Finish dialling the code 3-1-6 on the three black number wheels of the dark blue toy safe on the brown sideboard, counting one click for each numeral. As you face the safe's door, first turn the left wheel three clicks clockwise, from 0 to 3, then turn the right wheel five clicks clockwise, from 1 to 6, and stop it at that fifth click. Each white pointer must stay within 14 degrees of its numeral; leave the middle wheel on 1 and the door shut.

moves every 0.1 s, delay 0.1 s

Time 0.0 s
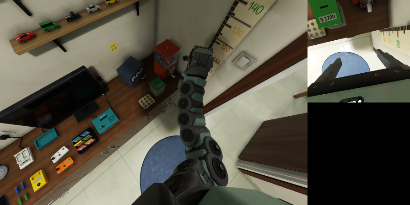C570 R561675352500600500576500565110e546608300

hold
B500499502
B499495508
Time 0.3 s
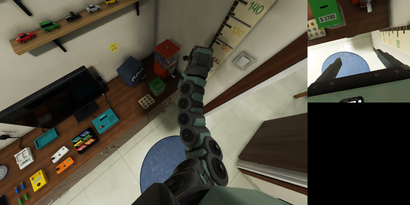C570 R561675352500600500576500565110e546608300

B497490517
B496486526
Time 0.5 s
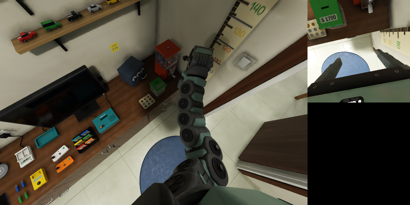C570 R561675352500600500576500565110e546608300

B495481534
B493477542
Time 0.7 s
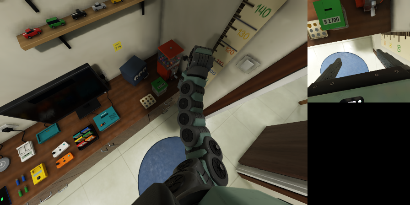C570 R561675352500600500576500565110e546608300

B492472549
B492469555
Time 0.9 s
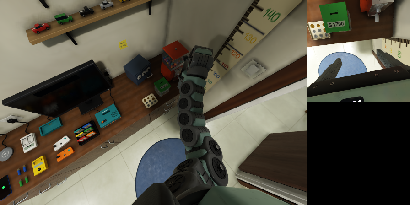C570 R561675352500600500576500565110e546608301

B492465561
B491462567
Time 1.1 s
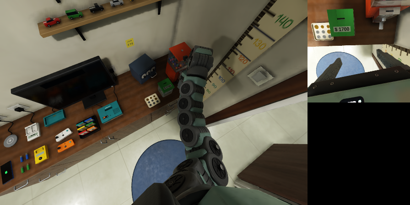C570 R561675352500600500576500565110e546608300

B490460572
B490458575
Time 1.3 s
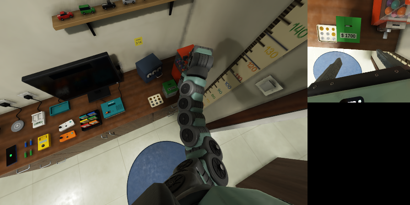C570 R561675352500600500576500565110e546608300

B490456578
B490454580
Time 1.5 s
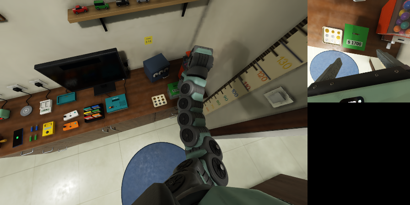C570 R561675352500600500576500565110e546608300

B490453581
B490454582
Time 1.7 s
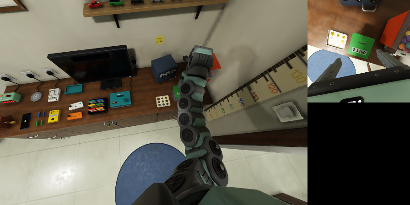C570 R561675352500600500576500565110e546608300

B489454582
B489455580
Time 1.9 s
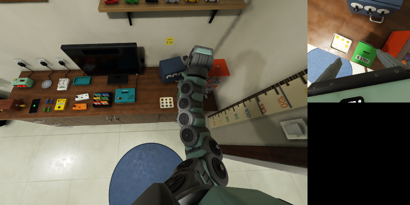C570 R561675352500600500576500565110e546608300

B490456577
B491458574
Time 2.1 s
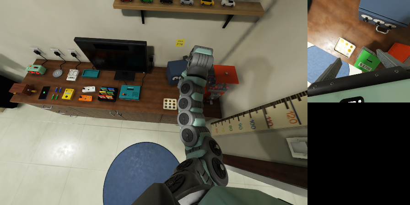C570 R561675352500600500576500565110e546608300

B491461570
B491464565
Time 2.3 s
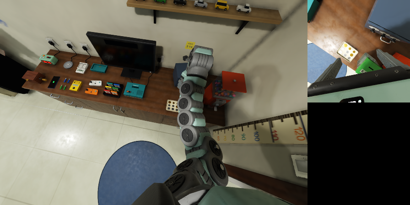C570 R561675352500600500576500565110e546608300

B492467559
B492470553
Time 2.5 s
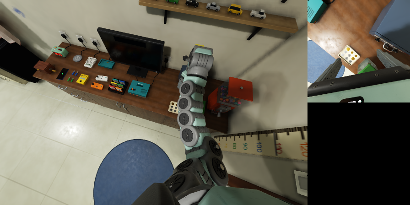C570 R561675352500600500576500565110e546608300

B493474546
B494478539
